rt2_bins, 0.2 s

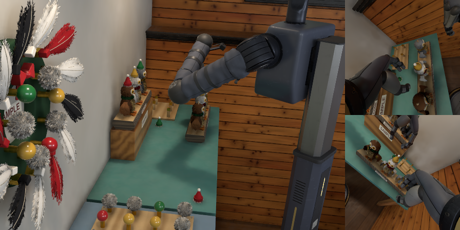R 441 -219 207, 0 0 -100, 71 71 0, 14, tips 14 26 125, 15 68 125, 6 43 74, -10 41 66, -21 39 59. L 498 -10 227, -11 4 -99, -90 42 12, 47, tips 15 -16 124, 24 -78 125, 7 -78 125, -10 -40 66, -21 -39 59. Base. Camera -635 1416 775, 62 -69 -37, -73 -68 5

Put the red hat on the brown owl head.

0 128 128 128 128 128 128 217 128 128 128 128 128 128 128 128 128 128 128 128 128 128 128 119 168 129 134 144 133 130 128 128 128 128 128 128 128 128 128 128 128 128 128 128 128 128 128 128
